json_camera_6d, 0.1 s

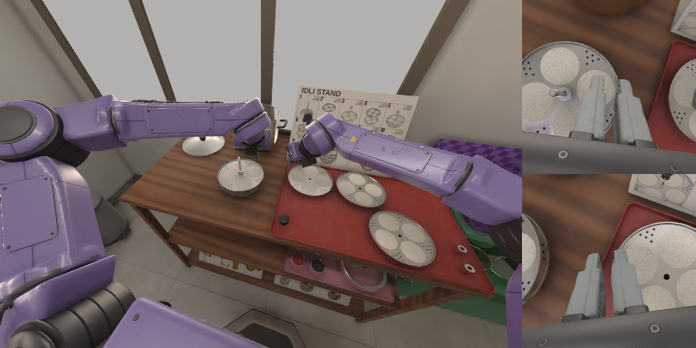R 112 -49 595, -16 19 97, 96 -21 20, 14. L -17 -72 565, 4 19 98, 100 7 -6, 14. Base. Head 17 45. Camera 1286, 0 -71 -71
{"right": {"position": [0.112, -0.049, 0.595], "rotation": [-0.239, -0.959, 0.152, 0.957, -0.207, 0.203], "gripper": 0.014}, "left": {"position": [-0.017, -0.072, 0.565], "rotation": [0.079, -0.979, 0.186, 0.996, 0.070, -0.056], "gripper": 0.014}, "base": [0.000, 0.000, 0.000], "head": [0.296, 0.785]}

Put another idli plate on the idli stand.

{"right": {"position": [0.181, -0.046, 0.617], "rotation": [-0.224, -0.963, 0.152, 0.963, -0.194, 0.189], "gripper": 0.014}, "left": {"position": [0.040, -0.047, 0.587], "rotation": [-0.047, -0.984, 0.171, 0.998, -0.041, 0.043], "gripper": 0.014}, "base": [0.000, 0.000, 0.000], "head": [0.296, 0.785]}
